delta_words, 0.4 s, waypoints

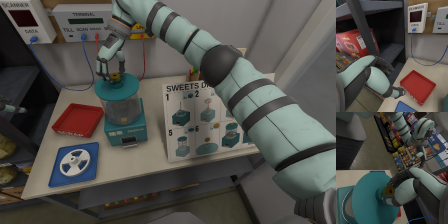R -149 278 384, 0 100 0, -67 0 -74, 24, tips 14 21 104, 19 57 105, 3 59 105. L -371 282 255, 25 82 51, 90 0 -44, 46, tips 13 -10 105, 18 -68 105, 3 -69 105. Base. Head -19 42. Camera 569, 3 75 66, 100 -4 0

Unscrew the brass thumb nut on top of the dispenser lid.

R left 3 away 1 cw 23 open 8t499495500i500506500m500506500 L left 2 down 1 away 1t500499499i500499500m500500500 B500500500 E501500
